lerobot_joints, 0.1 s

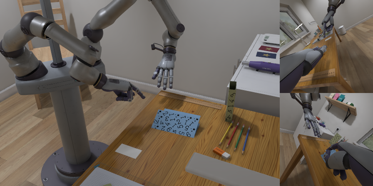R joints -30 64 63 38 32 -77, 571 196 837, 7 23 -97, 25 94 24, 0, tips 36 86 104, 29 124 133, 6 28 84, -11 25 77. L joints 42 28 101 53 40 -117, 422 442 796, 11 -13 -98, -85 50 -17, 34, tips 61 -114 82, 33 -158 105, 5 -170 110, -22 -160 106. Camera 1537 -122 1493, -80 31 -51, 39 92 -5
{"right_j1.pos": -29.7, "right_j2.pos": 64.5, "right_j3.pos": 63.1, "right_j4.pos": 37.9, "right_j5.pos": 31.6, "right_j6.pos": -76.8, "right_grip.pos": 0, "right_thumb_x.pos": 35.6, "right_thumb_y.pos": 85.5, "right_thumb_z.pos": 103.6, "right_index_x.pos": 29.4, "right_index_y.pos": 123.7, "right_index_z.pos": 133.0, "right_middle_x.pos": 5.5, "right_middle_y.pos": 28.0, "right_middle_z.pos": 83.8, "right_ring_x.pos": -10.6, "right_ring_y.pos": 25.0, "right_ring_z.pos": 76.9, "left_j1.pos": 42.1, "left_j2.pos": 28.3, "left_j3.pos": 100.7, "left_j4.pos": 52.7, "left_j5.pos": 40.1, "left_j6.pos": -117.2, "left_grip.pos": 32, "left_thumb_x.pos": 61.4, "left_thumb_y.pos": -114.0, "left_thumb_z.pos": 81.6, "left_index_x.pos": 33.5, "left_index_y.pos": -158.4, "left_index_z.pos": 105.0, "left_middle_x.pos": 5.5, "left_middle_y.pos": -170.0, "left_middle_z.pos": 110.4, "left_ring_x.pos": -22.2, "left_ring_y.pos": -160.1, "left_ring_z.pos": 105.9}

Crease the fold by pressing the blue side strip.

{"done": true}
